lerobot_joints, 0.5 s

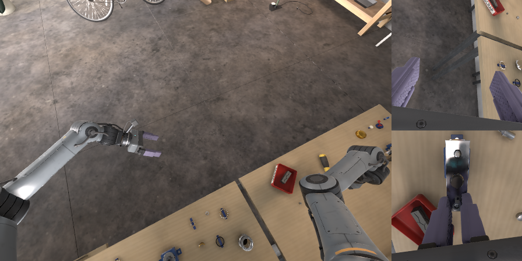R joints 34 18 72 54 76 -62 90, 288 -673 149, 0 0 -100, -82 -57 0, 16. L joints 42 50 -63 83 -57 24 -133, 462 171 261, -4 -80 -59, -89 -24 38, 94. Torso joints 712. Base. Camera 219 -2 972, 40 -2 -92, -4 -100 0
{"right_j1.pos": 34.3, "right_j2.pos": 18.5, "right_j3.pos": 71.6, "right_j4.pos": 54.4, "right_j5.pos": 76.3, "right_j6.pos": -62.1, "right_j7.pos": 90.3, "right_grip.pos": 17, "left_j1.pos": 42.2, "left_j2.pos": 49.7, "left_j3.pos": -62.8, "left_j4.pos": 83.0, "left_j5.pos": -56.6, "left_j6.pos": 24.2, "left_j7.pos": -133.0, "left_grip.pos": 100, "t1.pos": 712.4, "forward.pos": 0.0, "left.pos": 0.0, "turn_left.pos": 0.0}

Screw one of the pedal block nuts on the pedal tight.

{"right_j1.pos": 22.0, "right_j2.pos": 18.0, "right_j3.pos": 56.4, "right_j4.pos": 59.4, "right_j5.pos": 66.4, "right_j6.pos": -80.5, "right_j7.pos": 50.0, "right_grip.pos": 17, "left_j1.pos": 42.2, "left_j2.pos": 49.8, "left_j3.pos": -62.7, "left_j4.pos": 83.1, "left_j5.pos": -56.6, "left_j6.pos": 24.1, "left_j7.pos": -132.9, "left_grip.pos": 100, "t1.pos": 711.8, "forward.pos": 0.0, "left.pos": 0.0, "turn_left.pos": 0.0}
